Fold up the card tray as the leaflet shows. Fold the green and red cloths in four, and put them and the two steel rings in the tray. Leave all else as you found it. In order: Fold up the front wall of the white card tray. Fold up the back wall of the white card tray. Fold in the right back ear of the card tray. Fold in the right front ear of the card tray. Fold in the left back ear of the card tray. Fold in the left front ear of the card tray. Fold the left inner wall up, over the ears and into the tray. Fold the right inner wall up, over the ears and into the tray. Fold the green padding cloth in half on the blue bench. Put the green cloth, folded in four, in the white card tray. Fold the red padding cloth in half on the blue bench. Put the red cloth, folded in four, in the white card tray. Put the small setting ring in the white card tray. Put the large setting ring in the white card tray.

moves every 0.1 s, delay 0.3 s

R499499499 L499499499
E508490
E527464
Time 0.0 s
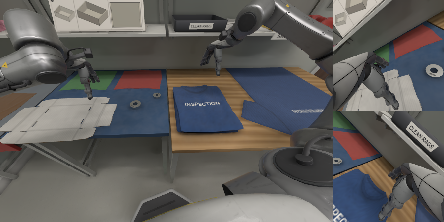C546 R554561385500600500470500595104t509490633i525612635m507613635r489613631e629536313 L422566352500600500530500405104t509510633i525388635m506387635r489387631e361543276 E482546

E553431
E575403
E583392
E575402
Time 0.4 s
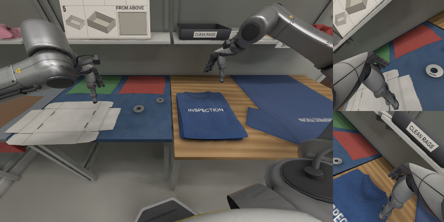C543 R558562383500600500473500596104t509490633i525612635m507613635r489613631e632537308 L426567354500600500527500404104t509510633i525388635m506387635r489387631e362544280 E484543

E553431
hold
hold
hold
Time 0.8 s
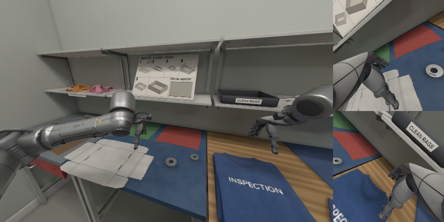C517 R608572349500600500508500600104t509490633i525612635m507613635r489613631e650547254 L474577368500600500492500400104t509510633i525388635m506387635r489387631e388554321 E504517

hold
hold
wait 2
E511508
E536528
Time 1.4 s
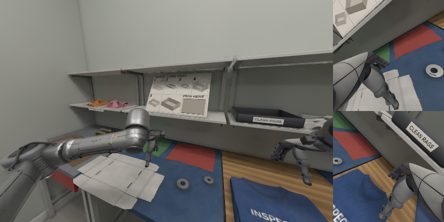C512 R616574341500600500515500599104t509490633i525612635m507613635r489613631e652549243 L483579369500600500485500401104t509510633i525388635m506387635r489387631e395556328 E508512

E570554
E602578
E623594
E628597
E615588
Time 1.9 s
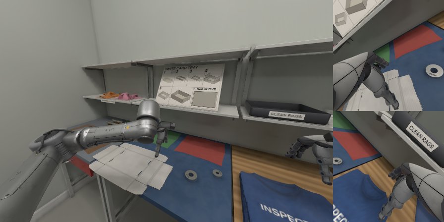C517 R629572326500600500527500596104t509490633i525612635m507613635r489613631e653547225 L500577370500600500473500404104t509510633i525388635m506387635r489387631e408554340 E515517

E586566
E551539
hold
hold
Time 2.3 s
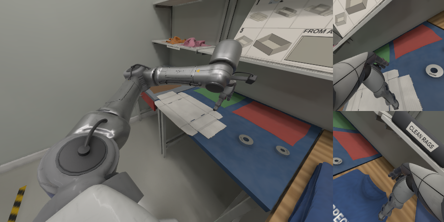C540 R661563251500600500571500570104t509490633i525612635m507613635r489613631e631538151 L571568353500600500429500430104t509510633i525388635m506387635r489387631e476545373 E545540

hold
hold
hold
hold
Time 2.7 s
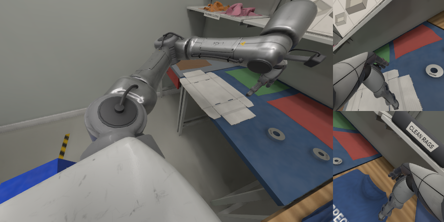C548 R662561225500600500582500557104t509490633i525612635m507613635r489613631e616535131 L592566340500600500418500443104t509510633i525388635m506387635r489387631e502542377 E555548

E504499
E524490
E555477
E585464
E601458
E596460
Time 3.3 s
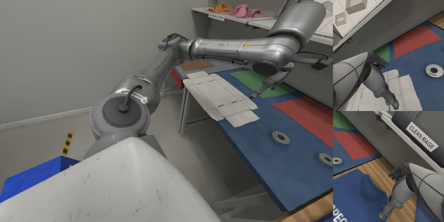C547 R662561220500600500584500555104t509490633i525612635m507613635r489613631e613535128 L595566337500600500416500445104t509510633i525388635m506387635r489387631e505542376 E556547

E570470
hold
hold
hold
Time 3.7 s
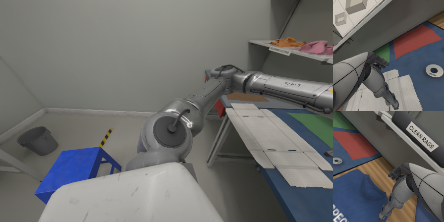C537 R643564152500600500599500515104t509490633i525612635m507613635r489613631e560539088 L630569287500600500401500485104t509510633i525388635m506387635r489387631e564546359 E581537

hold
hold
hold
hold
